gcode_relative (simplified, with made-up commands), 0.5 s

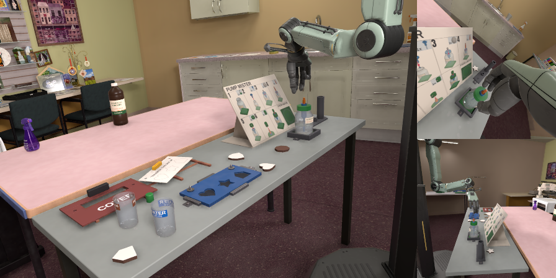R 219 -409 221, 0 -1 -100, -47 -88 1, 40, tips 20 27 149, 31 87 150, 8 86 150, -13 48 79. Base. Camera 480 940 458, 9 -95 -31, -99 -6 -9

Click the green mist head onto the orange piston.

G91 G1 X58.5 Y54.8 Z22.3 A-0.2 B0.2 C20.4 S31.9
M100 (thumb) 0.1 2.5 -0.6
M100 (index) 0.0 -4.6 -0.6
M100 (middle) -0.5 -3.5 -1.5
M100 (ring) -0.5 0.0 0.2
